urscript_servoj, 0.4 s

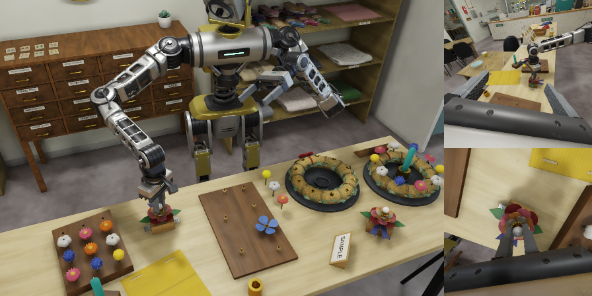R joints 63 57 -74 86 76 -82 163, 473 -344 92, 0 0 -100, 71 -70 0, 19. L joints 44 27 -31 138 -124 69 -7, 387 -12 391, 47 -83 -29, -86 -36 -37, 110. Torso joints 466. Base. Camera 1310 -348 975, -76 19 -62, 24 97 0
servoj([1.1045, 0.9891, -1.2948, 1.5006, 1.3244, -1.4365, 2.8462]) # right
rq_move(211) # right
servoj([0.7605, 0.4724, -0.5449, 2.4008, -2.1719, 1.2091, -0.1197]) # left
rq_move(0) # left
set_torso([0.466])
set_base([0.000, 0.000, 0.0000])

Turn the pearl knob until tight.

rq_move(177) # right
set_base([0.000, 0.000, 0.0001])
